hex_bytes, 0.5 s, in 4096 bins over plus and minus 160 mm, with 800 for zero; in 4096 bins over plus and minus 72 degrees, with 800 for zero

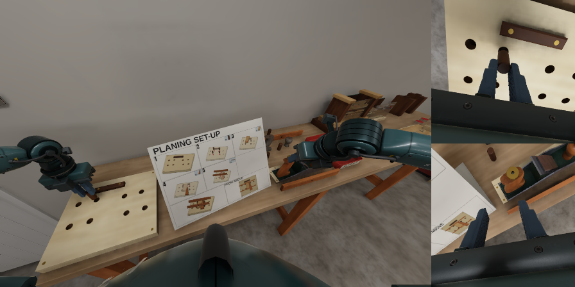R 283 359 330, 0 86 51, 100 0 0, 45. L -454 464 269, -1 100 -1, 95 1 30, 17. Base. Head 0 41. Camera 556, 0 66 75, 100 0 0

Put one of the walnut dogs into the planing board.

800800800800800800969804805899800800800FF8800800800800800
